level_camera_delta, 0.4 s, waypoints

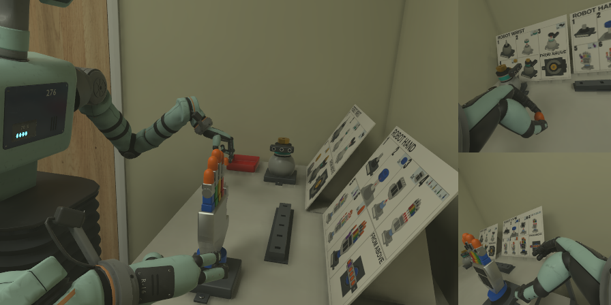R -45 258 409, 9 38 92, 99 -8 -7, 63, tips 12 1 104, 18 77 105, 3 77 105. L 4 307 1054, 20 87 -46, -92 0 -39, 6, tips 13 -24 104, 14 -49 106, 6 -37 54. Base. Camera 411, 1 26 97, 100 -4 0

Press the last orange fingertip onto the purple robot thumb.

R500500500500500500501t500500500m500500500 L499447359499526501494t501490497i502509497m500500500 B500500500
